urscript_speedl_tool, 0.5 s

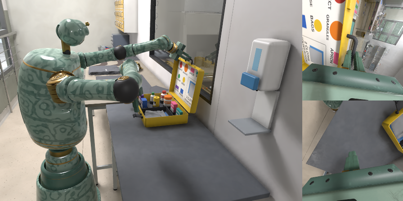R -59 460 996, 17 98 -5, 34 -1 94, 0. L 255 285 1443, 84 50 24, 48 -87 12, 10. Base. Camera 663, 1 38 93, 100 -3 0

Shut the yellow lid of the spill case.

speedl(in_tool([0.000, 0.000, 0.000, 0.00, 0.00, 0.00]), a=5) # right
rq_move(255) # right
speedl(in_tool([0.003, -0.010, -0.022, 0.08, -0.01, 0.00]), a=5) # left
rq_move(239) # left
set_base([0.000, 0.000, 0.000])
